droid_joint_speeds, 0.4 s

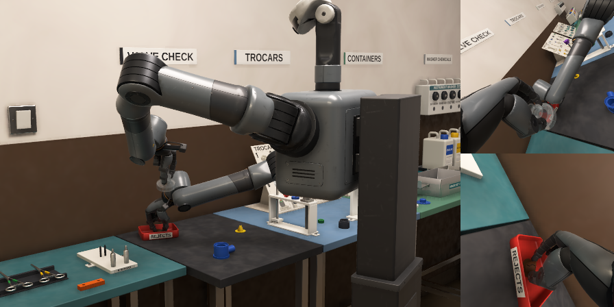R joints 48 21 -55 53 9 -53 48, 746 -166 28, 9 -30 -95, 100 5 8, 10, tips 16 27 124, 25 62 125, 6 44 67, -13 41 59. L joints 102 70 -118 112 -11 6 99, 553 23 264, 24 -21 -95, -37 88 -29, 24, tips 17 -27 123, 25 -67 124, 6 -68 124, -13 -42 56. Torso joints 762. Base. Camera -494 1283 574, 54 -83 -15, -84 -54 -1

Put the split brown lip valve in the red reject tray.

[0.00, 0.00, 0.00, 0.01, 0.00, 0.00, 0.00, 0.81, 0.000, -0.012, 0.000, 0.003, 0.019, 0.000, 0.000, 0.000, 0.010, 0.000, -0.003, 0.010, 0.00, 0.00, 0.00, 0.00, 0.00, 0.00, 0.00, 0.90, 0.000, 0.000, 0.000, 0.000, 0.000, 0.000, 0.000, 0.000, 0.000, 0.000, 0.000, 0.000, 0.000, 0.000, 0.000, 0.000]
